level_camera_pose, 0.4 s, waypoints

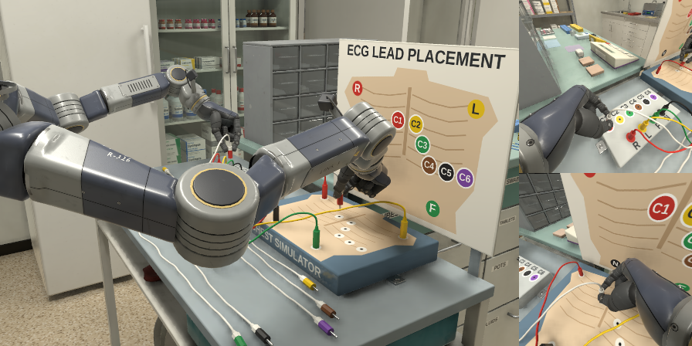R 160 326 880, -38 82 44, 76 0 65, 1, tips 14 36 125, 16 57 126, 7 45 63, -10 43 56, -22 42 51. L -82 325 1217, 15 82 -56, -96 0 -27, 1, tips 14 -36 124, 17 -58 126, 7 -45 63, -10 -43 56, -22 -42 51. Base. Camera 422, 0 31 95, 100 1 0
R540581470462582544576500565001t500500500i500500500m500500500r500500500l500500500 L480581554515582444404500473001t500500500i500500500m500500500r500500500l500500500 B500500500

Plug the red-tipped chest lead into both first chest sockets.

R540582470462582544576500565000t501505499i501494498m500499503r500499503l501499503 L480582554515582444404500473000t501494498i500506498m500501504r500501503l501502503
